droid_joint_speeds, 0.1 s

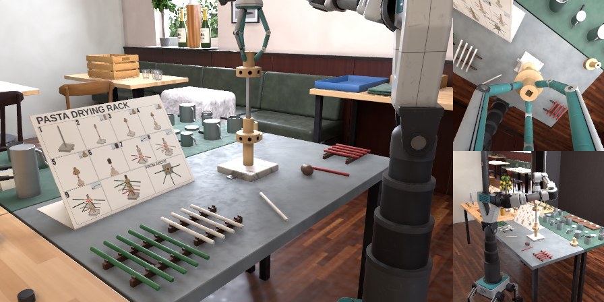R joints 107 57 -86 102 -78 104 -20, 468 -237 380, -1 0 -100, -38 -92 0, 29, tips 0 -20 199, 19 11 199, -18 11 199. Torso joints 368. Base. Camera 172 1029 470, 27 -92 -29, -96 -28 -1

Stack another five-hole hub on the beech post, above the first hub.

[-0.24, 0.10, -0.07, 0.16, -0.18, -0.24, 0.01, 0.92, 0.000, 0.000, 0.000, 0.000, 0.000, 0.000, 0.000, 0.000, 0.000, 0.000, 0.000, 0.000, 0.00]
